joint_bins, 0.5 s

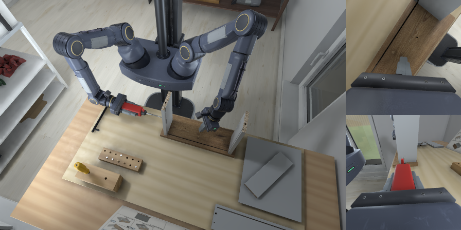R joints 0 61 -17 112 80 76 4, 385 -15 75, -1 98 -17, 100 1 2, 42. L joints 56 27 27 114 -17 33 -82, 383 347 62, 16 -29 -94, -87 -49 0, 0. Torso joints 560. Base. Camera 861 362 988, -48 -17 -86, -31 95 -2

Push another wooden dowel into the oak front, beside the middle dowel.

128 128 128 127 128 128 129 74 126 133 125 127 125 124 129 1 128 128 128 128
